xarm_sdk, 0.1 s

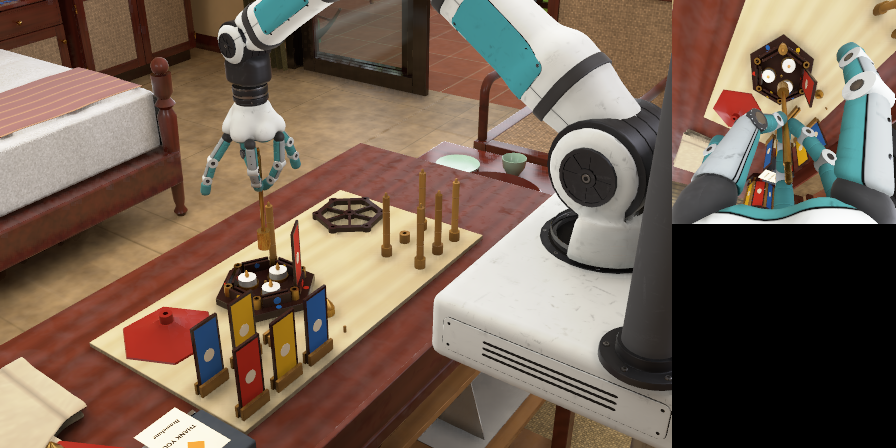R 684 -72 249, -1 0 -100, -94 34 1, 2, tips 0 -8 146, 89 -29 145, 6 8 147, -5 7 146, -89 -29 145. Base. Camera -240 844 875, 56 -67 -49, -78 -62 -4
arm.set_servo_cartesian([683.9, -71.9, 249.1, 179.4, 0.0, -109.9])
arm.set_gripper_position(10)
arm.move_thumb(0.0, -7.5, 146.0)
arm.move_index(89.1, -29.1, 144.7)
arm.move_middle(6.4, 8.2, 146.6)
arm.move_ring(-5.4, 7.3, 146.3)
arm.move_little(-88.9, -28.6, 144.9)
base.move(0.0, 0.0, 0.0)

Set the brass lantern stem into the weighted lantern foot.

arm.set_servo_cartesian([689.7, -73.1, 207.7, 179.9, -0.2, -108.4])
arm.set_gripper_position(63)
arm.move_thumb(0.0, 15.4, 129.0)
arm.move_index(89.8, -29.0, 144.8)
arm.move_middle(-8.6, -10.8, 129.6)
arm.move_ring(8.5, -8.9, 131.3)
arm.move_little(-88.9, -28.7, 144.9)
base.move(-0.1, 0.0, 0.0)
